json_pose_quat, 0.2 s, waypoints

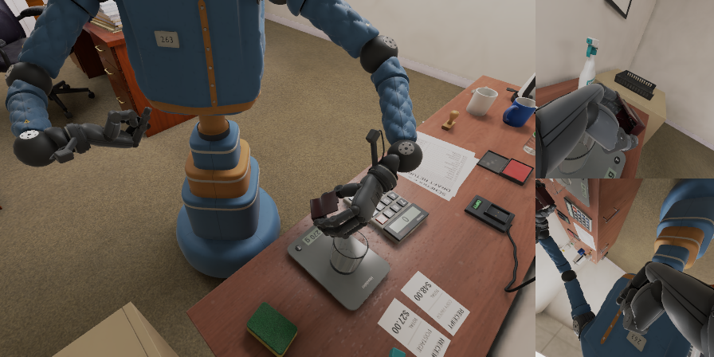R 372 -49 324, -59 63 50, -34 38 -86, 0, tips 23 44 81, 23 47 124, 6 44 75, -13 40 67. L 537 362 183, -3 -84 -53, -100 5 -2, 45, tips 17 -16 124, 26 -78 125, 6 -76 124, -15 -71 121. Camera 926 261 678, -70 -3 -71, -5 100 0
{"right": {"position": [0.372, -0.049, 0.324], "rotation": [0.809, -0.462, -0.186, 0.314], "gripper": 0.000, "thumb": [0.023, 0.044, 0.081], "index": [0.023, 0.047, 0.124], "middle": [0.006, 0.044, 0.075], "ring": [-0.013, 0.040, 0.067]}, "left": {"position": [0.537, 0.362, 0.183], "rotation": [0.344, 0.601, -0.637, 0.339], "gripper": 0.045, "thumb": [0.017, -0.016, 0.124], "index": [0.026, -0.078, 0.125], "middle": [0.006, -0.076, 0.124], "ring": [-0.015, -0.071, 0.121]}}

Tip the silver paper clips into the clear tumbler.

{"right": {"position": [0.373, -0.049, 0.324], "index": [0.023, 0.046, 0.123], "ring": [-0.013, 0.040, 0.066]}, "left": {"position": [0.549, 0.378, 0.178], "rotation": [0.333, 0.638, -0.581, 0.379], "gripper": 0.030, "thumb": [0.021, -0.043, 0.118], "index": [0.025, -0.059, 0.121], "middle": [0.006, -0.066, 0.122]}}
